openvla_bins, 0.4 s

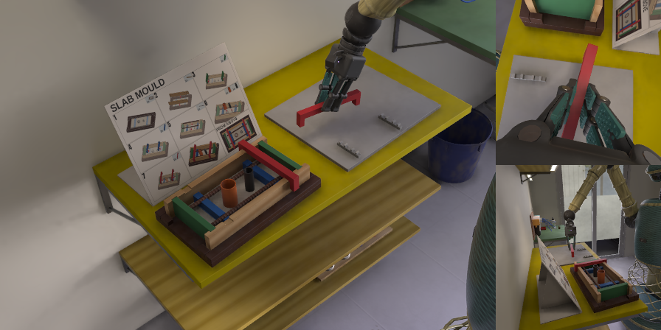R 207 -161 1705, -31 82 48, -50 -57 65, 16. Base. Camera 1141, -7 -73 -68

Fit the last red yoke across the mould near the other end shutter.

96 126 86 117 140 182 1 128 128 128
